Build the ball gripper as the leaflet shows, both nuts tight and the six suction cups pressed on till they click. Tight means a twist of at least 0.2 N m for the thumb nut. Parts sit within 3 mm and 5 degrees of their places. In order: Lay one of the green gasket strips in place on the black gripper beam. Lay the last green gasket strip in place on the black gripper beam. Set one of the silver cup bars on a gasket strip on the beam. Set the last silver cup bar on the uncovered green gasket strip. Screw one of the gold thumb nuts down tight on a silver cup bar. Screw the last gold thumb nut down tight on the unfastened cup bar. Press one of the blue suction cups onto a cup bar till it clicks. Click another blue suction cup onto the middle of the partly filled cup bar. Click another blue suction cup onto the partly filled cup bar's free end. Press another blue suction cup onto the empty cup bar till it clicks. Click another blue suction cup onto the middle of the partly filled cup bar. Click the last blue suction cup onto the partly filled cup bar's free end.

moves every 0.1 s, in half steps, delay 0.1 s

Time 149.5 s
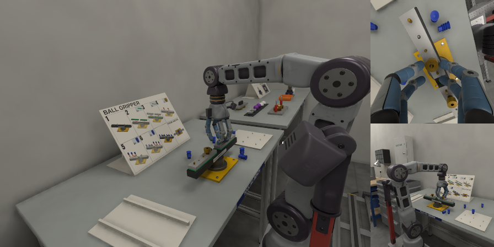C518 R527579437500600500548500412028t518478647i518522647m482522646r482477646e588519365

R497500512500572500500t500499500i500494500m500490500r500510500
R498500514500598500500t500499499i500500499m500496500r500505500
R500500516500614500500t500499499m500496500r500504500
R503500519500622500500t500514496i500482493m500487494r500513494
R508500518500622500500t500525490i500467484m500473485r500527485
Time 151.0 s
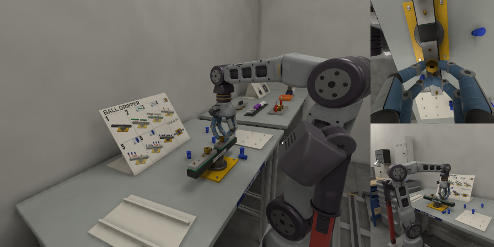C518 R534579442500600500435500576019t518482646i518517646m482505642r482495642e586519364

R506500485498596500500
R503500488500572500500
R501500490500558498500
R501500490500554500500
R501500490500554500500
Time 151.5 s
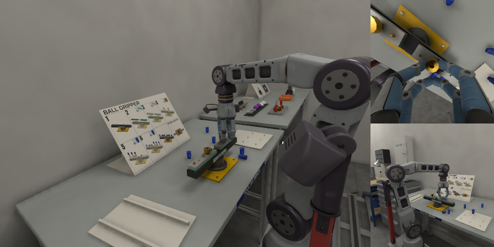C518 R535580440500600500503500600019t518482646i518517646m482505642r482495642e588519361

R499500489500554500500
R498500491498554500500
R496500491498554500500
R496500491500554500500
R496500491500554500500
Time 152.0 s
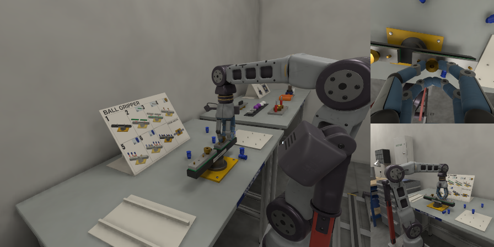C518 R535580437500600499549500587019t518482646i518517646m482505642r482495642e589520360

R496500493500554500500
R494500492500554500500
R494500492500554500500
R493500494500554500500
R493500494500554500500
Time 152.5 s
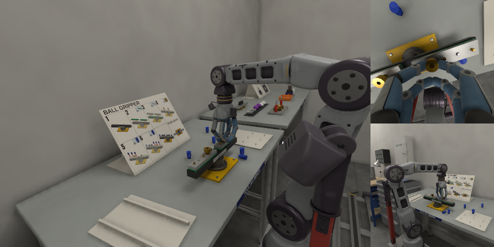C518 R533580436500600500584500554019t518482646i518517646m482505642r482495642e590520360

R491500496500554500500
R491500496500554500500
R493500496500554500500
R492500498500554500500
R490500498498554500500
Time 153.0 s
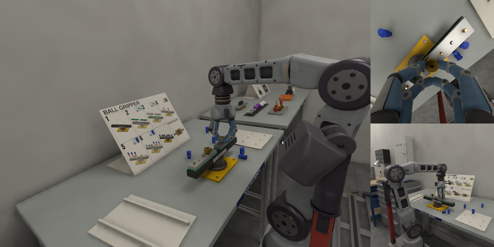C518 R531580435500600500600500509019t518482646i518517646m482505642r482495642e590520361

R492500500498554500500
R492500500500556500500
R492500500500556500500
R492500500500554500500
R494500500500542500500
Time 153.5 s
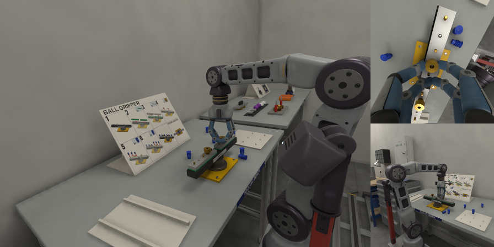C518 R529580436501600500593499462019t518482646i518517646m482505642r482495642e589519363

R494500499500528500500
R494498499500520502500
R494498499500518502500
R496500499500518500500
R496500499500516500500
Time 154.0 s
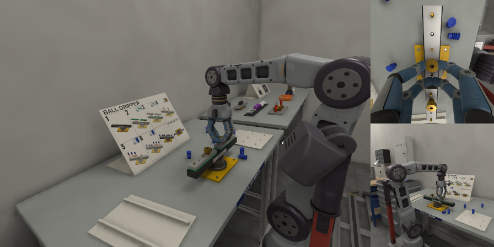C518 R528580436500600500581500442018t518482646i518517646m482505642r482495642e589519363

R498500500500510500500
hold
hold
Rt501522490i499468484m500479488r500521488
R500500500500498500500t500508497i500488496m500492496r500508496
R500500500500496500500t500499500i500500501m500500501r500500501
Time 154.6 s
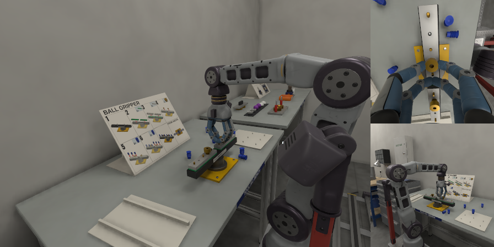C518 R528580436500600500578500437019t518482646i518517646m482505642r482495642e589519364

R500500498500490500500i500501500m500501500r500499500
R503500497500462500500
R510500494500430500500t500499500i500500499m500500499r500500499
R514500495500406500500t500497499i500501499m500502499r500498499
R517500498500396500500t500495499i500503499m500508501r500492501
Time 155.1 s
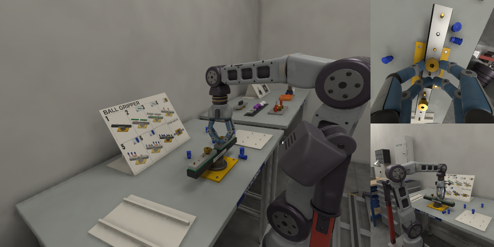C518 R529579435500600500595500468025t518479647i518520647m482507643r482493643e589519363

R516500500500394500500t501496500i500504499m500512503r500488503
R516500502500392500500t501499501i500503500m500512503r500488503
R515500506498392500500m500509503r500491503
R514500510498392500500t500502500
R512500511500392500500t500501500
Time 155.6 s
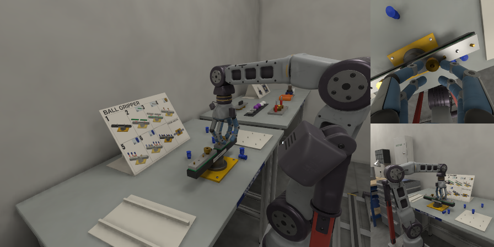C518 R533579436501600499581500558032t519476647i518524646m482521646r482479646e590520360

R509500513500390500500
R507500514500392500500i500499500m500501500r500499500
R504500516500398500500
R501500511500434500500
R501500504500474500500
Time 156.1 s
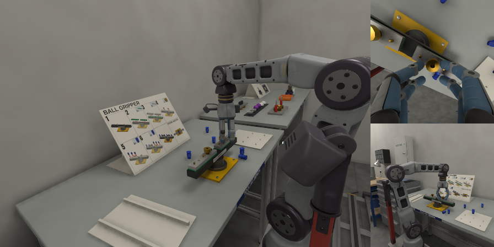C518 R535579439500600500503500600030t519477646i518523646m482523647r482477647e588520361

R500500500500496500500
R500500500
Rt500501500i500499500m500498500r500502500
R500500500500504500500t500505500i500496500m500495500r500505500
R500500498500512500500t500508500i500492500m500492500r500509500
R500500494500540500500t500505500i500490500m500495500r500505500
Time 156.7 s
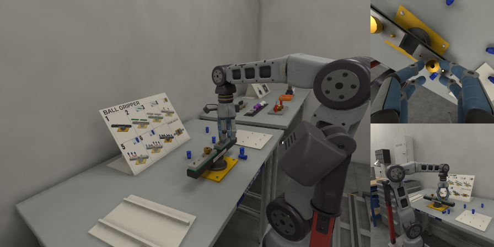C518 R535580439500600500499500600027t519479647i518522646m482521647r482479647e588519361

R499500489500568500500t500499500i500501500m500495500r500505500
R497500489500574500500t500502499i500498499m500499499r500501499
R496500491500564500500t500514495i500482493m500485494r500516493
R496500491500558500500t500524489i500466484m500471485r500529484
R496500493500558500500t500530484i500458475m500465478r500535478
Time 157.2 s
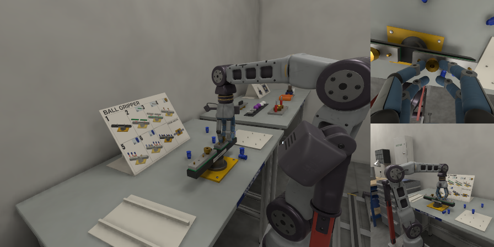C518 R535579437500600500546500589022t518482647i518520647m482512645r482488645e589520360

R494500492500558500500m500473482r500527482
R493500494500556500500t501529485m500473482
R493498494500556500500r500527483
R493498496500556500500
R495498497500544500500
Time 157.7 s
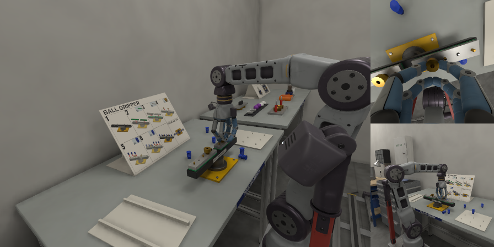C518 R533580436500600499583500556018t517484646i518518646m482505642r482496642e590520360

R496498499500530500500
R500500500500498500500
R502500500500490500500
Rt502528486i499460477m500473483r500526483
hold
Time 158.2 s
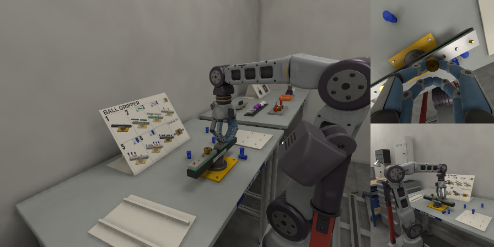C518 R533580435501600499590500543018t517484646i518518646m482505642r482496642e590520361

Ri499460477
Ri499460477
R498500500500508500500t502527486i499461477m500474483
R496500499500518500500i498461478r500525484
R498500500500518500500i498461478m500474484
Ri498461478
Ri498461478
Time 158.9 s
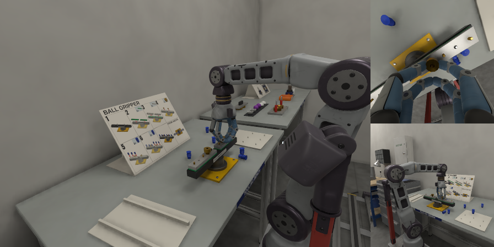C518 R532580435501600499594500535018t517484646i518518646m482506642r482496642e590520361

R500500500500504500500i498461478
Ri498461477
Ri498461477
Rt501525488i498464481m500476486r500523486
R500500500500502500500t501512496i499482494m500489495r500511495
R500500500500500500500t501500500i500499500m500499500r500501500
Rt500499500i500501500m500500499r500499500
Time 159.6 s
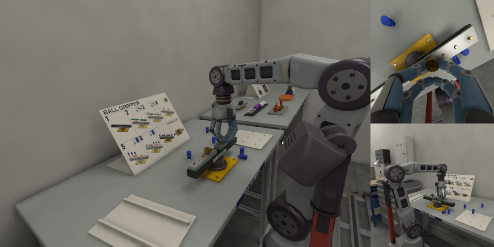C518 R532580435501600499594500535020t517483646i518519647m482506643r482495643e590520361

R500500500500500500500m500500499
R500500500500498500500t500500499i500500499m500500499r500500499
Rt500499500i500501500m500501500r500499500
R500500500500498500500t501495500i500504500m500507501r500493501
R500500500500498500500t501489500i500509500m500515503r500484503
